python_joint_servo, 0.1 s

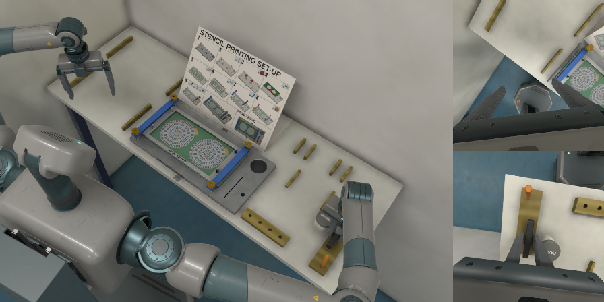R joints 98 86 -106 104 -91 82 29, 459 -592 42, 0 0 -100, 19 98 0, 26. L joints 107 62 -91 122 -76 98 -84, 483 323 209, 0 0 -100, 57 -82 0, 128. Torso joints 683. Base. Camera -203 -545 1339, 50 26 -83, 46 -89 0
right.servo_j([1.715, 1.508, -1.848, 1.823, -1.593, 1.438, 0.503])
right.gripper.move(0.026)
left.servo_j([1.866, 1.074, -1.581, 2.130, -1.319, 1.705, -1.458])
left.gripper.move(0.128)
torso.move(0.683)
base.move(0.000, 0.000, 0.000)

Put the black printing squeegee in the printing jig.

right.servo_j([1.716, 1.507, -1.847, 1.822, -1.592, 1.440, 0.503])
right.gripper.move(0.009)
